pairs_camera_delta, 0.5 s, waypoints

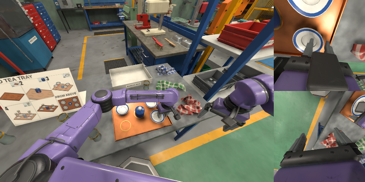R 347 138 419, 0 67 74, -80 -44 40, 94. L 174 165 623, 0 67 74, 97 -17 15, 40. Base. Head 10 48. Camera 1395, 0 -67 -74

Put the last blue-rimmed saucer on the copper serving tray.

R: position x=+0 y=+0 z=+0 | L: position x=+0 y=-19 z=-21 rotation rx=+0.0 ry=-0.1 rz=+0.1 | base forward=+0 left=+0 turn_left=+0.0
